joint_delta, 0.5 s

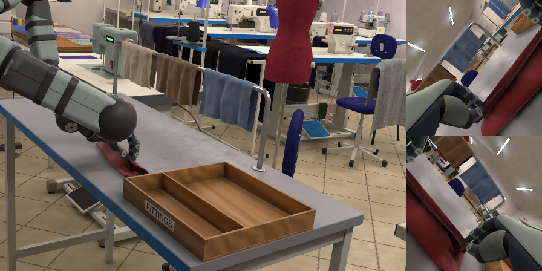R joints 62 35 92 120 61 89 -29, 486 -104 871, 43 -4 -90, 90 -8 43, 0, tips 13 37 103, 18 47 104, 3 46 104, -11 43 102. L joints 110 10 20 118 -2 65 -27, 515 93 866, 41 -9 -91, -89 18 -42, 0, tips 13 -37 102, 18 -47 105, 3 -48 103, -10 -45 102. Torso joints 751. Base. Camera -175 -1245 1354, 59 75 -30, 80 -60 9

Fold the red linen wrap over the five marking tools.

R509485445499493548545500t501507497i500495498m500498499r500500500 L486480479504468544499500t501493497i500505498m500500500 B500500500
